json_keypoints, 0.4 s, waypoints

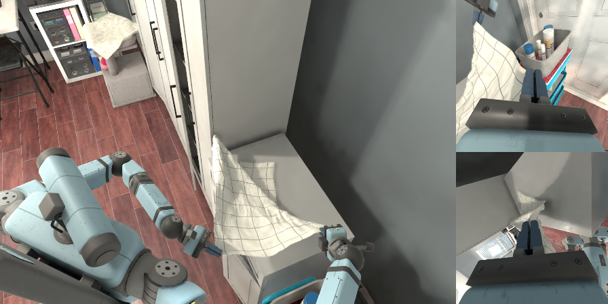R 418 -665 1127, 66 38 -65, -56 -33 -76, 2. L 231 -360 1083, -6 -98 -17, -91 12 -39, 2. Camera -127 -565 2162, 55 25 -79, 40 -92 -1
{"right": {"points": [339.0, -710.4, 1205.3, 424.0, -661.1, 1135.6, 411.7, -668.3, 1119.0]}, "left": {"points": [237.6, -241.9, 1102.6, 220.5, -358.7, 1078.4, 240.5, -361.4, 1086.8]}}

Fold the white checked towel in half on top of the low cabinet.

{"right": {"points": [373.3, -732.5, 1142.8, 458.0, -686.6, 1070.6, 446.4, -693.0, 1055.6]}, "left": {"points": [278.3, -258.2, 1058.1, 277.3, -373.8, 1024.4, 291.5, -376.2, 1038.4]}}
